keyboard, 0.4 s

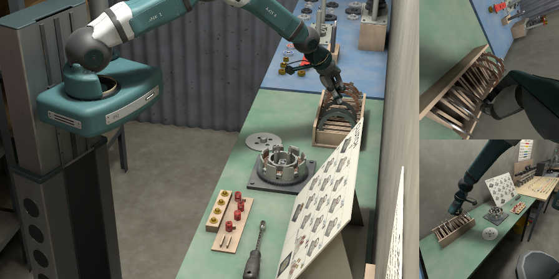R 371 913 1793, 37 85 -38, 44 20 88, 0, tips 15 39 124, 17 52 125, 7 43 66. Base. Camera 1041, -1 50 86, 100 2 0

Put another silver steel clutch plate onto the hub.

> a14 r57 w4 q1 middle 0 0 -1
